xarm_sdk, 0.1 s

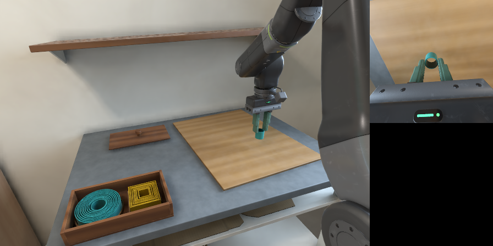R 528 -128 89, 0 0 -100, -1 100 0, 29. Base. Camera -43 304 437, 88 -23 -42, -28 -96 -5
arm.set_servo_cartesian([528.5, -128.1, 88.7, -180.0, 0.3, -179.6])
arm.set_gripper_position(222)
base.move(0.0, 0.0, 0.0)

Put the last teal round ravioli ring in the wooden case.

arm.set_servo_cartesian([520.3, -92.5, 93.9, -180.0, 0.2, -179.6])
arm.set_gripper_position(193)
